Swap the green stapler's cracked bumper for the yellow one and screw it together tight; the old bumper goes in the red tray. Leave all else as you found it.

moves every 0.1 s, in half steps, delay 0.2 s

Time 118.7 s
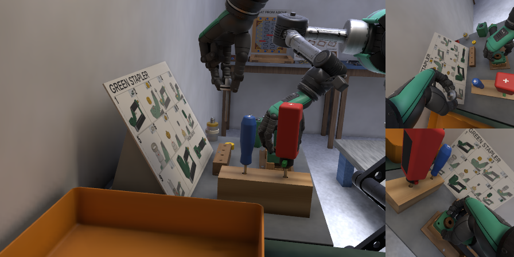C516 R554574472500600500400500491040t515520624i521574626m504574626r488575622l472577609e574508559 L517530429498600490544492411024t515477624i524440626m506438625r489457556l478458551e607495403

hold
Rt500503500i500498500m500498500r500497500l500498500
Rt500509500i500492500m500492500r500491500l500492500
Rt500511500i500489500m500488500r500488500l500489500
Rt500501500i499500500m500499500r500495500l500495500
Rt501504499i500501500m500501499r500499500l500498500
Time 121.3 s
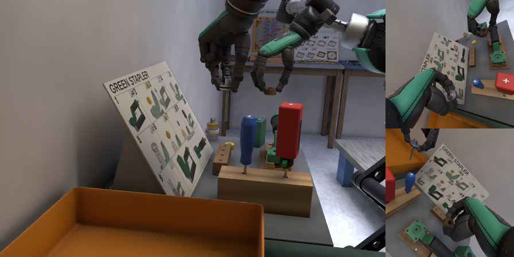C516 R547536486498600500400498496022t515530624i521566625m504569626r488563622l472564609e579492572 L517530429498600490544492411024t515477624i524440626m506438625r489457556l478458551e607495403

R454456557500508504500
R440476564500508504500
R432490569500508504500e515506539
R428500571500510504500e514508537
R429500573500510506500t500509498m500493497
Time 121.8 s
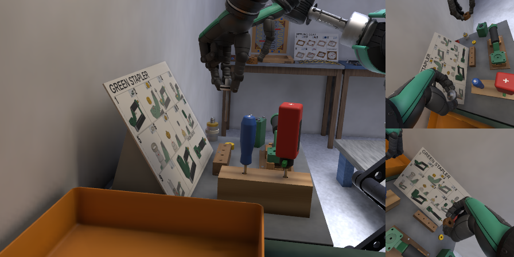C516 R538522499495600500400495501022t515530624i521566625m504569626r488562622l472564609e584489582 L517530428498600490544492411024t515477624i524440626m506438625r489457556l478458551e607495403

R431500573500510506500t500510497i499496499
R430498571500508506500t500512497m501492497
R430502569500508506500
R432508567500510504500i500495499r500499500
R436524558500508504500
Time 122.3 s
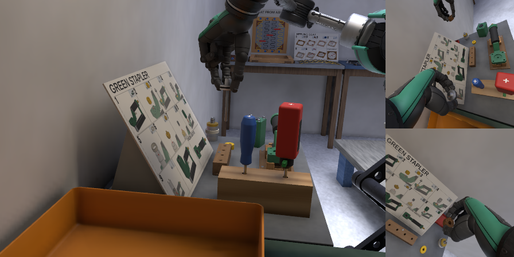C516 R516521521490600501401490510022t515530624i521565625m504568625r488562622l472564609e587493591 L517530429498600490544492411024t515477624i524440626m506438625r489457556l478458551e607495402

R443544546500506504500
R450566533500504504500
R456582525500504504500
R459590521
R459590519500502502500
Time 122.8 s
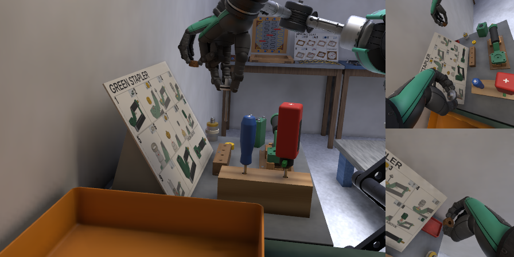C516 R500528535488599502402488517022t515530624i521565625m504568625r488562622l472564609e586498593 L517530429498600490544492411024t515477624i524440626m506438625r489457556l478458551e607495402

R459590519500504502500
R459590519498504504500
R463588516e489528485
R467582516500502502500
R481566509
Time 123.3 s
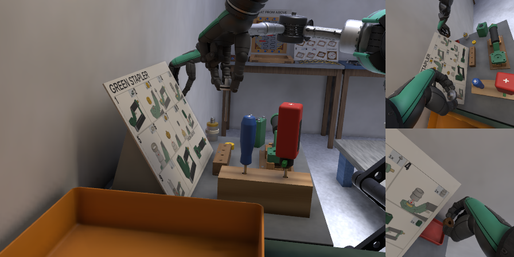C516 R487555542486599503403486520022t515530624i521565625m504568625r488562622l472564609e583508591 L517530429498600490544492411024t515477624i524440626m506438625r489457556l478458551e607495402

R494552500 Lt500492499i500504499m500504498
R500526498t500510497i500497499
Rt499508498i500499500m500493498
hold
hold
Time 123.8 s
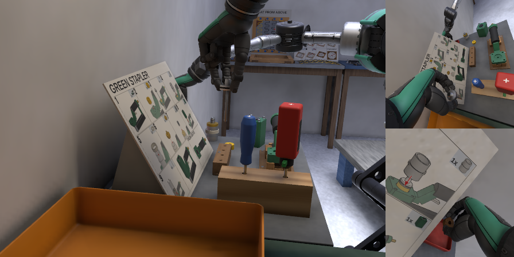C516 R482571544486599503403485521022t515530624i521565625m504568625r488562622l472564609e581514588 L517530429498600490544492411023t514477624i524440626m506438625r489457556l478458551e607494403

Ri500498499
R500500500
hold
hold
hold
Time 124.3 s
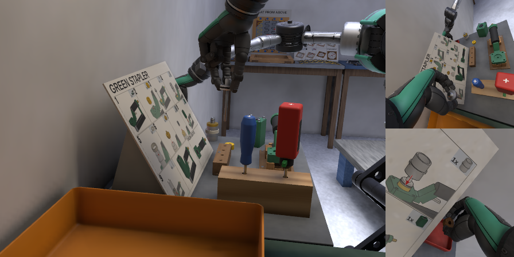C516 R482571544486599503403485521022t515530624i521565625m504569626r488562622l472564609e581514588 L517530429498600490544492411023t514477624i524440626m506438625r489457556l478458551e607494403

hold
R500520500
R500542502
R500550504
R500546504
R500542502
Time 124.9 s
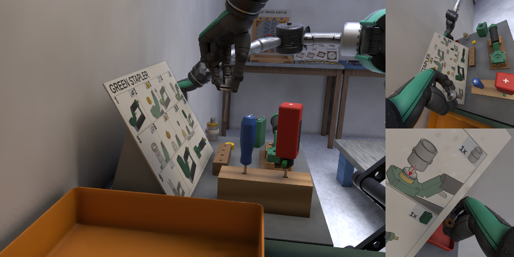C516 R482575544486599503403485521022t515530624i521565625m504569626r488562622l472564609e581516587 L517530429498600490544492411023t514477624i524440626m506438625r489457556l478458551e607494403

R502538500
R502526500
R500518500 Lt502492498
R500512500
R500510500
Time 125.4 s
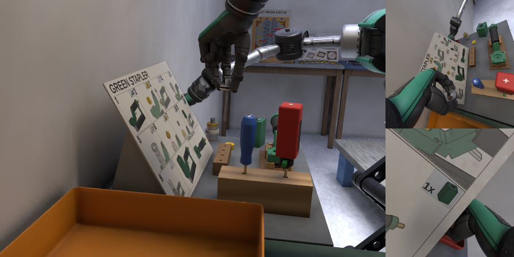C516 R482587545486599503403485521022t515530624i521565625m504569626r488562622l472564609e581520586 L517530429498600490544492411023t514477624i524440626m506438625r489457556l478458551e607494403

R500506500
hold
hold
R502502500t501508498i499498500
R502504500
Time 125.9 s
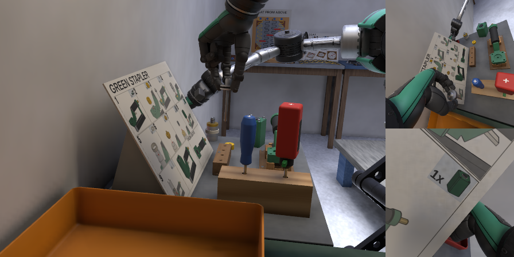C516 R482589545486599503403485521022t515530624i521565625m504569626r488562622l472564609e581521585 L517530429498600490544492411023t515477624i524440626m506438625r489457556l478458551e607494403

hold
R500504500t500509498i500497499m500492497
Rt500511497i500496499
Rt500512497i500495499m500491497
Rt500509498i500497499m501493498
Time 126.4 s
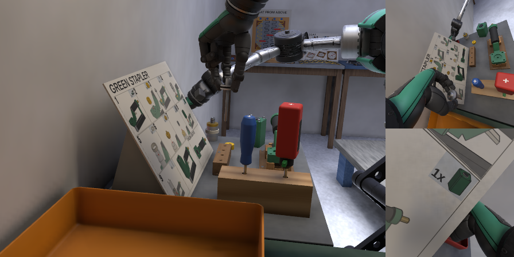C516 R482590545485599503403485521022t516530624i521566625m504569626r488562622l472564609e581522585 L517530429498600490544492411023t515477624i524440626m506438625r489457556l478458551e607494403

Rt500503500i500499500m500498500
Rt500499500i500501500m500501500r500501500l500501500
Rt500498500i500502500m500501500r500502500l500502500
Rt500498500i500502500m500502500r500503500l500503500
Rt500498500i500503500m500503500r500503500l500503500 Lt500492499
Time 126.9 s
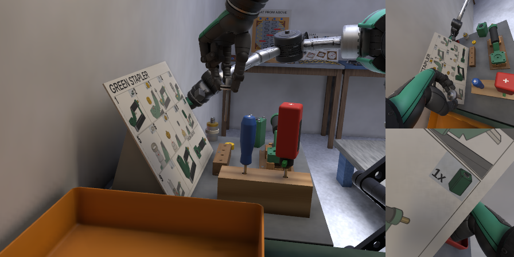C516 R482590544486599503403485521023t516529624i521566625m503569626r488562622l472564609e581522585 L517530429498600490544492411023t515477624i524440626m506438625r489457556l478458551e607494403

Rt500497500i500503500m500504500r500503500l500503500
hold
Rm500504500
Rt500497500m500505500
R500498502
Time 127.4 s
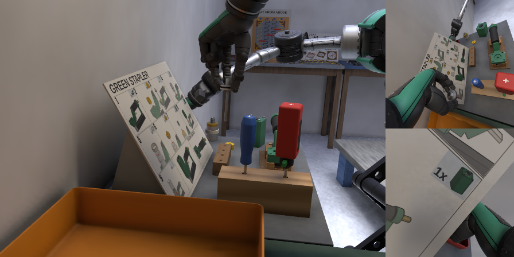C516 R482590544485599504403485521027t516527624i521570625m504570625r488566622l472568609e581522585 L517530429498600490544492411023t515477624i524440626m506438625r489457556l478458551e607494403

R500480502t500496500m500506501
R500462500m500505501
R502450500t500498500m500499501r500504500l500504500
R508446501m500496500r500505500l500505500
R518444507500496498500m500495500
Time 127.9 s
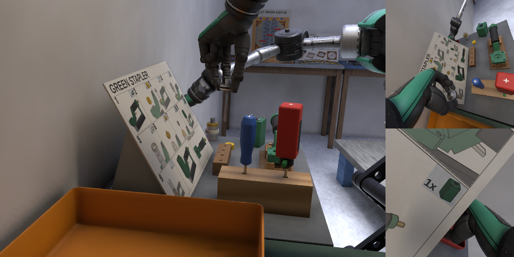C516 R482586545486599503403485521033t516524624i521570625m504575625r488566622l472568609e581520586 L517530429498600490544492411023t515477624i524440626m506438625r489457556l478458551e607494403

R533446510500490496500
R551446515500484496500t499499501
R569448512500480494500
R582462503499476492500 L502498500
R587480488499472490500
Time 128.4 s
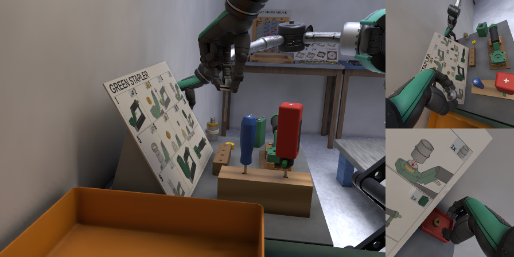C516 R489571547487599502402487514032t515523624i521570625m504571626r487571622l472573609e586513595 L517530428498600490544492411023t515477624i524440626m506438625r489457556l478458551e607494403

R593492478501470488500
R592498472501470488500
R588508464499472490500
R579518455499474490500e515496513
R567528448499478492500
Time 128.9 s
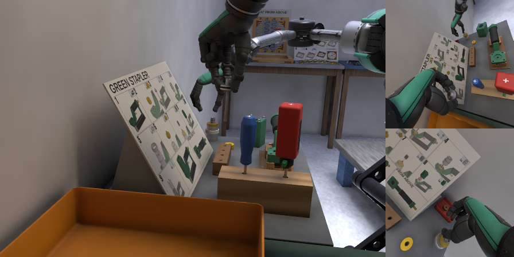C516 R513566543494600501401494489033t515523625i521570625m504571626r487571622l472573609e597511609 L517530428498600490544492411023t515477624i524440626m506438625r489457556l478458551e607494403

R551536447500484494500
R530542464
R511540485500496498500
R504524498
hold
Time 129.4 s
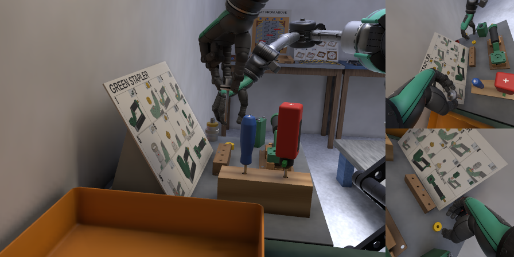C516 R529574531499600500404499473033t515523625i521570625m504571626r487571622l472573609e598512609 L517530428498600490544492411023t515477624i524440626m506438625r489457556l478458551e607494403

hold
hold
hold
R500500500
Lm500503499
hold
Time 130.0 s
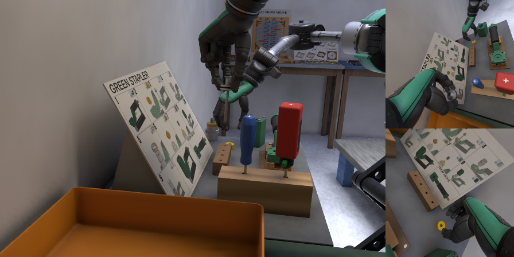C516 R529577531500600500404500472033t515523625i521570625m504571626r487571622l472573609e597513609 L517530428498600490544492411023t515477624i524440626m506438625r489457556l478458551e607494403

hold
R498522502t500496500i500505500m500505500r500505500l501505500
R498542504t500494500i500507500m500507500r500507500l501507500
R498548504 L500500500
R498542502
R500538500
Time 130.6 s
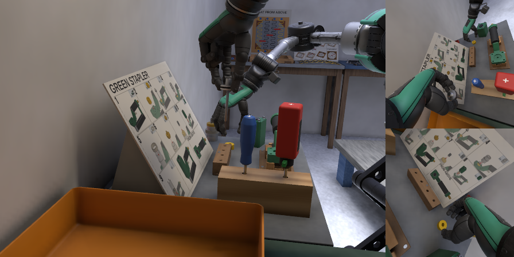C516 R529582531500600500404500472039t515520625i521574625m504574626r487575622l473577610e597515609 L517530428498600490544492411023t515477624i524440626m506438625r489457556l478458551e607494403

R502532500
R502520500
hold
hold
hold
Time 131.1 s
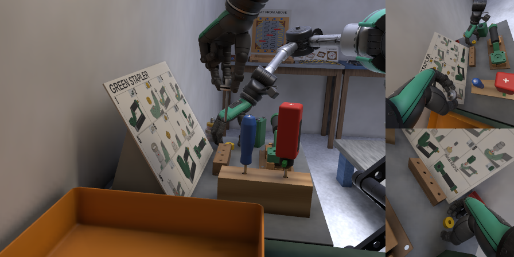C516 R529591531500600500404500472045t515517625i521577625m504578626r487578622l473580609e596519608 L517530428498600490544492411023t515477624i524440626m506438625r489457556l478458551e607494402

hold
Rt500506500i500497500m500497500r500497500l500499500
Rt500512500i500492500m500491500r500491500l500493500
Rt500514500i500488500m500488500r500488500l500490500
Rt500506500i500488500m500488500r500488500l500490500
Rt500505500i500495500m500494500r500494500l500491500
Rt500502499i499500500m501498499r500494500
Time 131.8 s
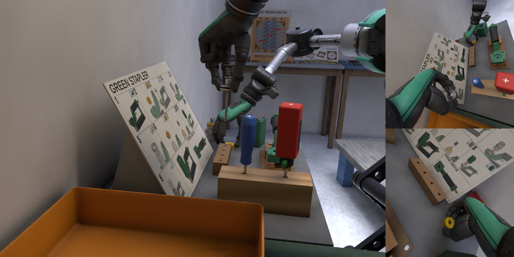C516 R529591531500600500404500472026t515528625i521568625m503569626r487568622l473572610e596519608 L517530428498600490544492411023t515477624i524440626m506438625r489457556l478458551e607494402

Rt501510497i500500499l500495500
Rt501515495i500496498m501497498
Rt501516495i500493498m500495498
Rt501513496m500493497
Rt500512497i499492498
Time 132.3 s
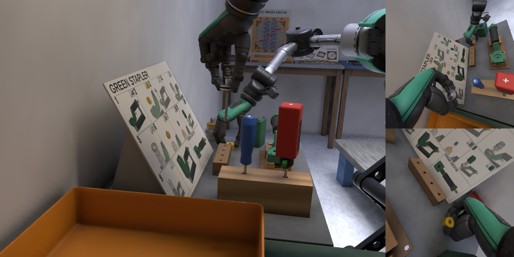C516 R529591531500600500404500472022t516530624i521566625m504569626r487561622l473564610e596519608 L517530428498600490544492411023t515477624i524440626m506438625r489457556l478458551e607494402

Rt500507498i499494499m500494498
hold
R500496500t500508498i500495499
R500478500t500509498
R500458498
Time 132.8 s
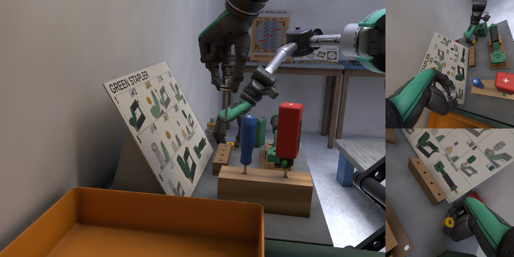C516 R529591531500600500404500472023t515529624i521565625m503568625r487561622l473564610e596519608 L517530428498600490544492411023t515477624i524440626m506438625r489457556l478458551e607494402

R495448486500502500500
R488444471e483476485
R477442451500504500500e466474464
R472444436500506500500e457476451
R477448425500506500500
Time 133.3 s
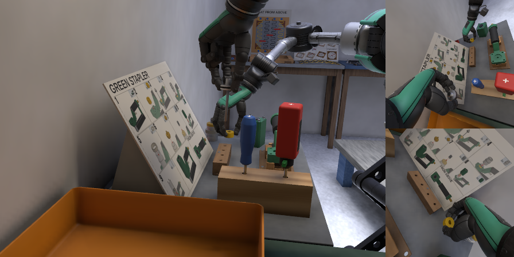C516 R527579527499600500404499473023t515529624i521565625m503568625r487561622l473563610e595515607 L517530429498600490544492411023t515477624i524440626m506438625r489457556l478458551e607494402

R487456423502506500500
R503468420500506500500
R519484417500508502500
R530492414500508502500
R536496411500508502500
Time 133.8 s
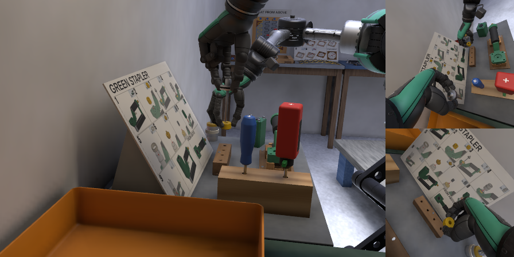C516 R524568506500600500402500479022t515529624i521565625m503568625r487561622l473563610e583510591 L517530428498600490544492411023t515477624i524440626m506438625r489457556l478458551e607494402

R541500415500508500500t499511497
R545500419500508500500t500512497i500494499
R557498428500508500500t500514496i500494498
R568496441500506500500m501494498
R575494457500506500500i499493498m501493498l500499500
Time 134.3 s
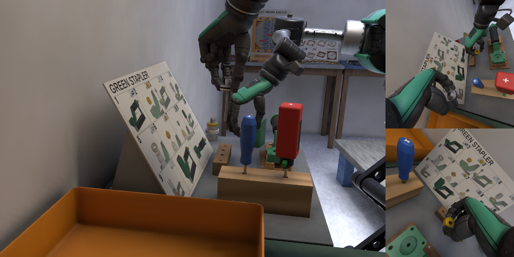C516 R535567482500600500401500487022t515529624i521565625m503568626r487561622l473563610e576509572 L517530428498600490544492411023t515477624i524440626m506438625r489457556l478458551e607495402

R574494467
R559500478500502500500
R537506488500502500500
R520514495t501511497i500495498
R506520498t500509498i500496499m500494498
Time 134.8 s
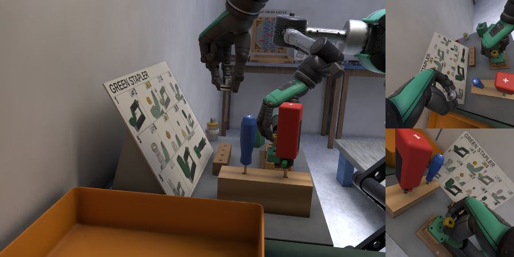C516 R553567473500600500400500491022t515530624i521564625m504568626r487561622l473563610e574508561 L517530428498600490544492411023t515477624i524440626m506438625r489457556l478458551e607495402

R502514500
Ri499496499
Rm501494498
hold
hold
hold
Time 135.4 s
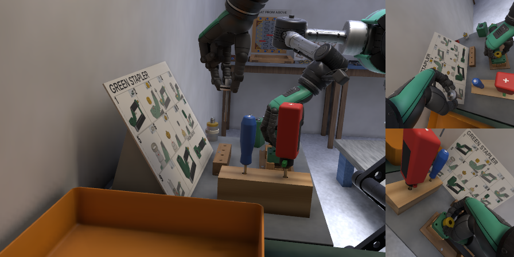C516 R554570472500600500400500491022t515529624i521564625m503568626r487561622l473563610e574510559 L517530428498600490544492411023t515477624i524440626m506438625r489457556l478458551e607495402

hold
R498502500
R498506498
R500510498
R500510500
R500508500
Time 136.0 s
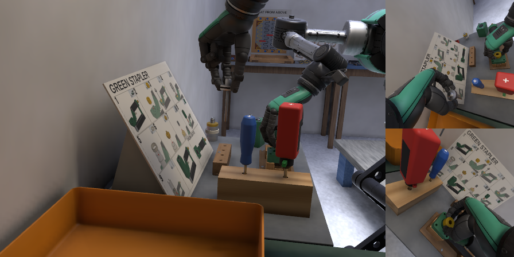C516 R554571472500600500400500491022t514529624i521564625m504568626r487561622l473563610e574510559 L517530428498600490544492411023t515477624i524440626m506438625r489457556l478458551e607495402

R502508500
R502508500
R502506500
R500504500t502510497
Rt502512497i500495499m500493498
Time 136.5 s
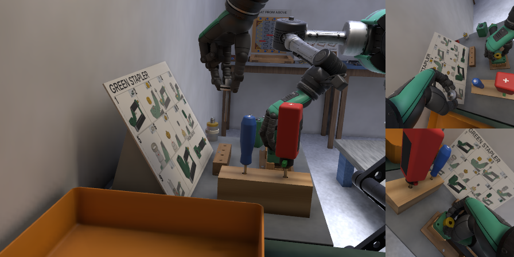C516 R554573472500600500400500491022t514529624i521564625m504568626r487561622l473563610e574511559 L517530428498600490544492411023t515477624i524440626m506438625r489457556l478458551e607495402

Rt502510497i500496499m500494498
Rt501512497i500495499
Rt501510498i499496499
hold
Rt501509498
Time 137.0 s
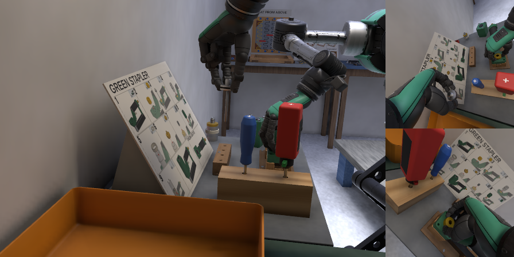C516 R554574472500600500400500491022t515529624i522564625m503568625r487561622l473563610e574512559 L517530428498600490544492411023t515477624i524440626m506438625r489457556l478458551e607495402

hold
hold
Rt500505499i500498499m501497499 Li499505498m500502499
Rt499500500i501500500m500499500
Rt500499500i500501500m500501500r500501500l500501500
Rt500498500i500502500m500502500r500502500l500502500
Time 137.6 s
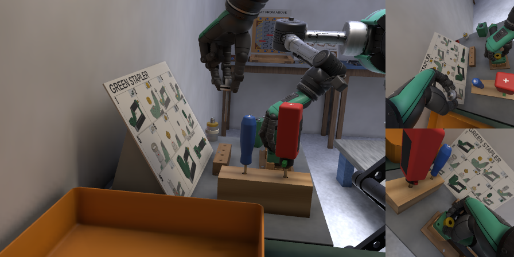C516 R554574472500600500400500491022t515529624i521565625m503568625r487561622l473563610e574512559 L517530428498600490544492411023t515477624i524440626m506438625r489457556l478458551e607495402

Rt500498500i499503500m500503500r500503500l500503500
Rt500497500i500503500m500503500r500504500l500504500
Rt500489500i500508500m500509500r500511500l500511500
Rt500485499i500509500m501512499r500511500l500513500
Rt500486499m501512499r500511500l500512500
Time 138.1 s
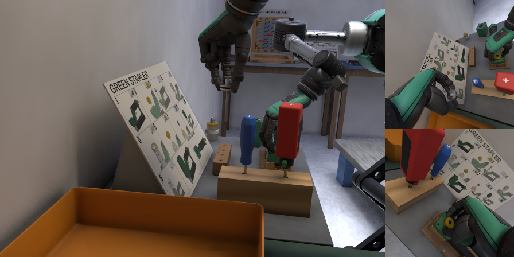C516 R554574472500600500400500491027t515527624i521568625m503571625r487564622l473565610e574512559 L517530428498600490544492411023t515477624i524440625m506438625r489457556l478458551e607495402

Rt500495499i500504500m501508499r500507500
Rt500501500m500499500
Rt500503501m500494501
Rt500503501
Ri500501500
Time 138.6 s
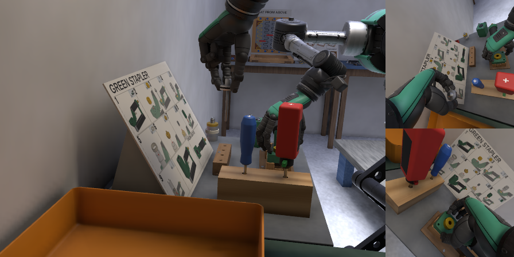C516 R554574472500600500400500491052t515514624i521576625m504584624r487578622l472580610e574512559 L517530428498600490544492411023t515477624i524440625m506438625r489457556l478458551e607495402

hold
Rm500498500
Rm500497500
R502500500
Rm500497499
R502488500t500494500i500506500m500503499r500506500l500506500
R502466500t500491500i500508500m500507499r500508500l500508500
R500448504 L499500510500496500500
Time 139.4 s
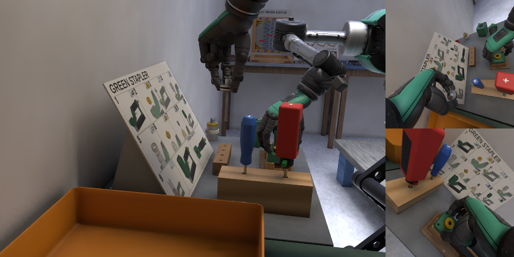C516 R554574472500600500400500491047t515516625i521577625m504579626r487578622l472580610e574512559 L517530428498600490544492411023t515477624i524440625m506438625r489457556l478458551e607495402

R499440512500502500500i500504500m500505500l500503499 L496504530500490500500
R496436530500504500500 L493510553502482500500t502491498i499504499
R494438557500506500500 L491516571502474500500
R493444575500510500500l500501500 L495518580502470502500
R489448585500510500500 L505518580504468502500t501490498i498506498m500504499
